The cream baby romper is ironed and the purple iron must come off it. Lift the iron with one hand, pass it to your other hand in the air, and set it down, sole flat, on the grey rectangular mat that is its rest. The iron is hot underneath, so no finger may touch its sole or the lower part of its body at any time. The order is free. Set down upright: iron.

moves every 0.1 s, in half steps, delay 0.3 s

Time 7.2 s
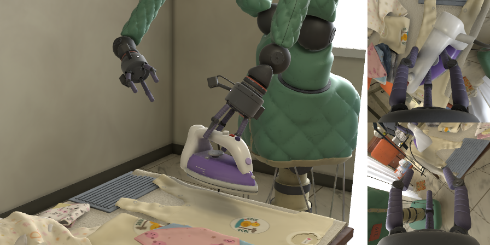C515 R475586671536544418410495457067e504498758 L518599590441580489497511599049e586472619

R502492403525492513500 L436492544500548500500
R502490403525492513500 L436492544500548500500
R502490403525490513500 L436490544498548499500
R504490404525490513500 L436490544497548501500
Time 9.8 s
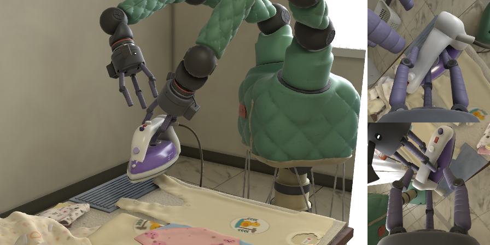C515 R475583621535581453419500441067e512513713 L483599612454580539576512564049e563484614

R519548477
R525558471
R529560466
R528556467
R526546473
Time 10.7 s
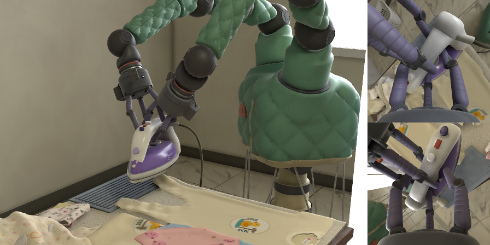C515 R481598612534581452419498441067e514523707 L483599612454580539576512564049e563484614

hold
hold
hold
R502496505500500500460
R502496505500500500460
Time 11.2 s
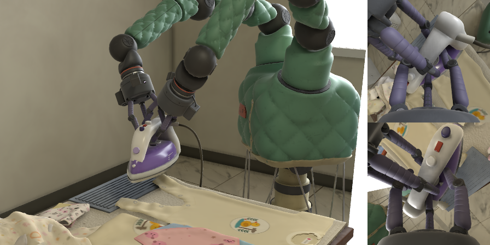C515 R481600611533581451419498441067e515524706 L483599612454580539576512564049e563484614

R502496505499500502460
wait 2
R503494503500500500460
R503494503500500500490 L503490503500502500500
R503496503498498499490
R503496503498498499490
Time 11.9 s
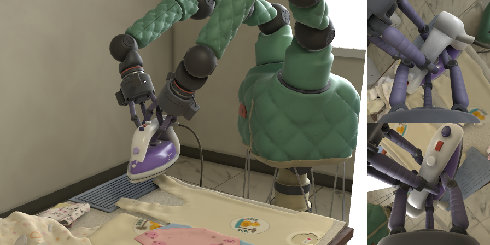C515 R481600611533581451419498442050e515523706 L483600612454580538575512565049e563483614

hold
hold
hold
hold
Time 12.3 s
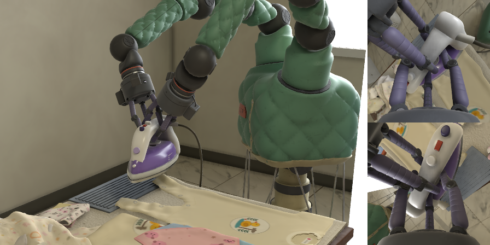C515 R481600611533581451418498442049e515523706 L483600612454580538575512565049e563483614

L503496503502504501513
hold
hold
hold
hold
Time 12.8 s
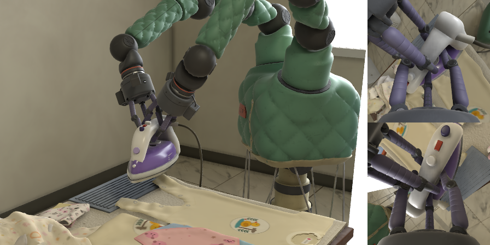C515 R481600612533581451418499442049e515523706 L483600612454580539575512565049e562484614

hold
hold
hold
hold
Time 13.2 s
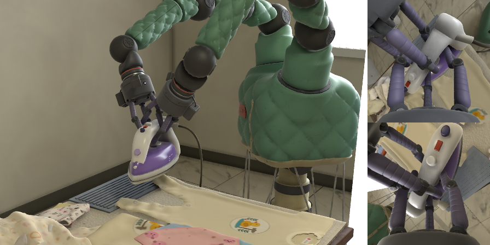C515 R481600611533581451419498441049e515524706 L483599612454580540576511564063e562484614

hold
L510482497
L518466489
L531442479
R500492506 L540428469
R483496513500506500500 L549414462
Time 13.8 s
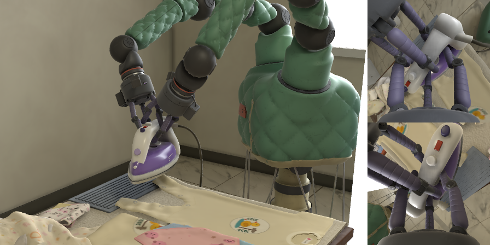C515 R481600611533581451419498441049e515524706 L484598611455580540576511564063e563483614

R461504522500514500500 L554410459
R430510537500524500500 L551414463
R410520547500532500500 L545422467
R405534550501532498500 L536438476
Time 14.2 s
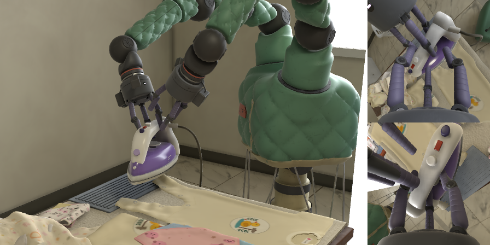C515 R479601612532581451418498443049e514525707 L491586605454580540576512564063e572476617

R415548543501530498500 L525452481
R445556530 L517470489
R473558516500510500500
R495546509
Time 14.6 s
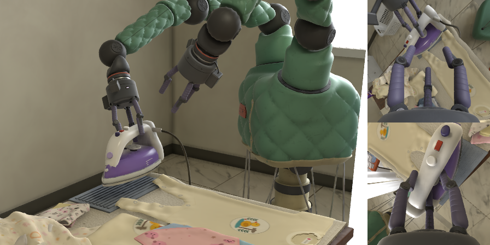C515 R464607619524581447409499458049e509531711 L497575600454580540576512564062e578471619

R502532505
R502514505
L502496505
hold
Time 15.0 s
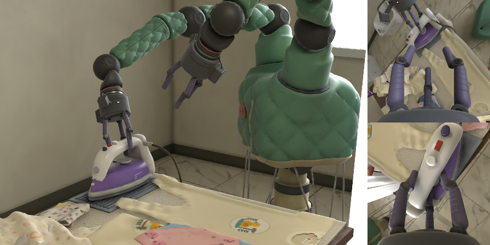C515 R461617621521582447407500462049e508539711 L498573599455580540576511564062e579470620

hold
hold
hold
hold
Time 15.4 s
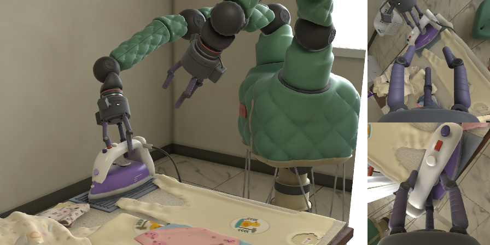C515 R460617621522581446407500462049e508540711 L498573599455580540576511564062e579470620

hold
hold
L501496504
hold
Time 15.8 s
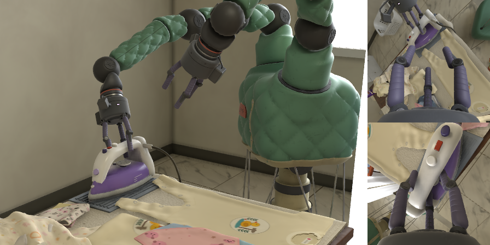C515 R460617621522581446407500462049e508540711 L498573599455580540576511564063e579470620

hold
R503502503499500502518
hold
hold
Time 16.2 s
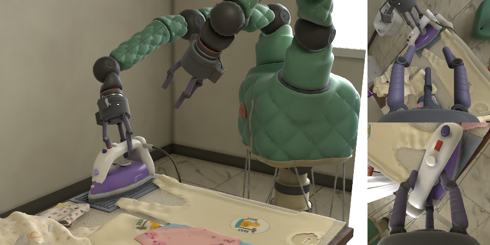C515 R460617621522581446407500462049e508540711 L498573599455580540576511564063e579470620

hold
hold
hold
hold
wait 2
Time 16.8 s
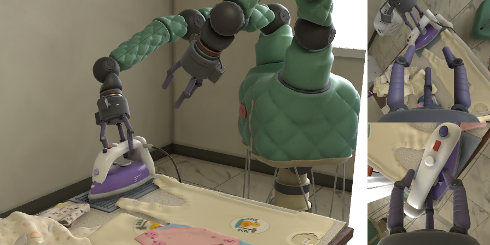C515 R460618621521581446407499462067e508540711 L498574599455580540576511564062e579470620

hold
R505496504
R507496505 L501496503
hold
R505496504
hold
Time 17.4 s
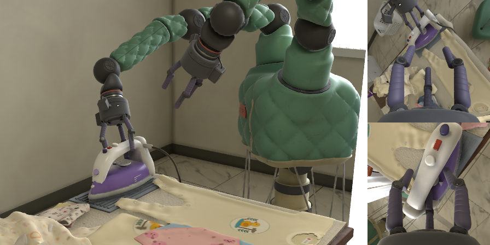C515 R460618621521581446407499462067e508540711 L498573599455580540576511564063e579470620

hold
R499482515
R495462526
R488436542
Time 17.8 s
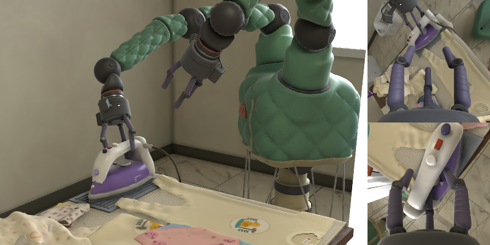C515 R461618621521581446407499462067e508539711 L498573599455580540576511564063e579470620

R484418554
R478404564
R477398568
R477400568
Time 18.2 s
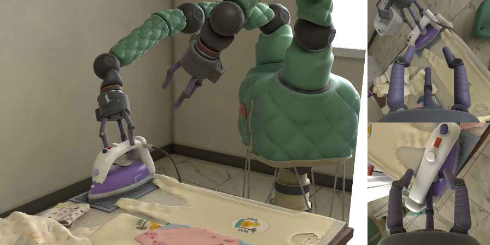C515 R459612625521581446407499462067e506530716 L498573599455580540576511564063e579470620

R481412561
R486430548501500498500
R490448535
R495466521
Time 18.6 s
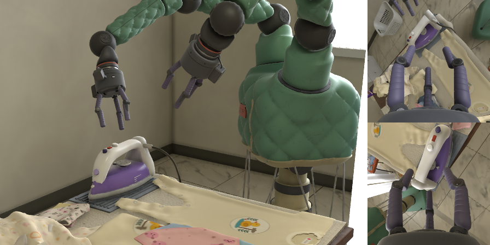C515 R455597635521581446407498463067e505515724 L498573599455580540576511564063e579470620

hold
hold
hold
hold
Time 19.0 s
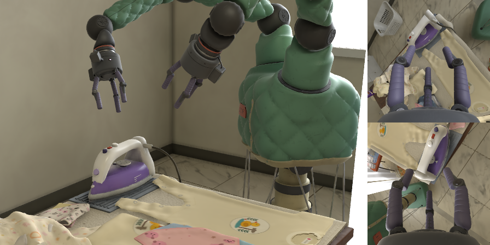C515 R453589640521581446407499463067e505511727 L498573599455580540576511564062e579470620

hold
R501496503
hold
R499496502
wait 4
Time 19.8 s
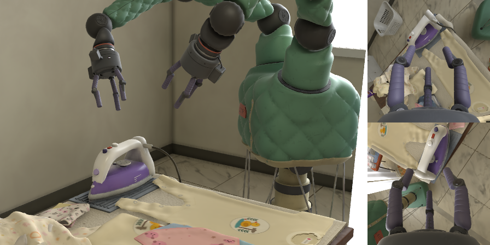C515 R453588641521581446407499463067e505511727 L498573599455580540576511564063e579470620

hold
hold
hold
hold
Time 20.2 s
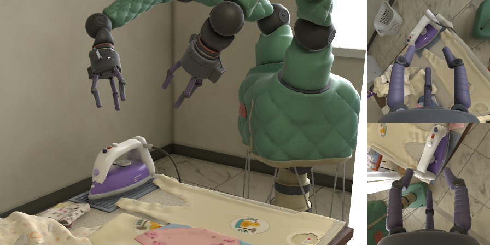C515 R453588641521581446407499463067e504511727 L498573599455580540576511564063e579470620

hold
hold
hold
hold
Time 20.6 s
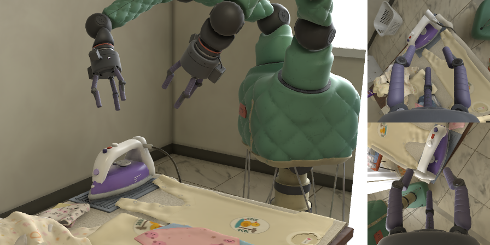C515 R453588641521581446407499463067e504511727 L498573599455580540576511564063e579470620

done
